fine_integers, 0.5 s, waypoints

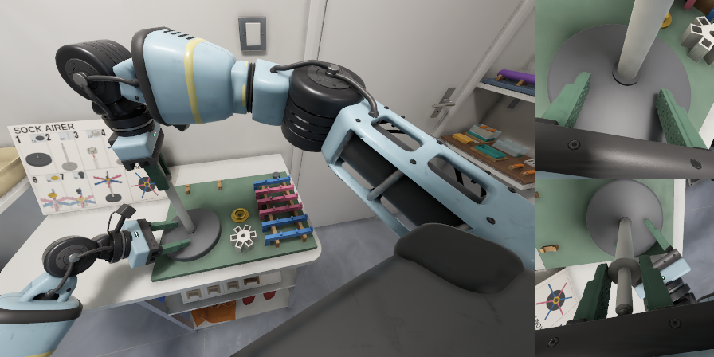R 538 47 253, 0 0 -100, -99 16 0, 31. L 528 78 60, 24 -78 -58, -96 -29 0, 70. Base. Head -26 43. Camera 177 -36 522, 66 -32 -68, -43 -90 0
53849,4748,25298,20345,-23902,41,3092,52842,7764,6038,19163,-14238,9950,7013,0,0,0,-4461,7459

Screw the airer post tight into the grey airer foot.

54029,4660,25298,22925,-21454,62,4593,52865,7776,5547,19246,-14285,9851,7000,-7,-19,-2,-4456,7458
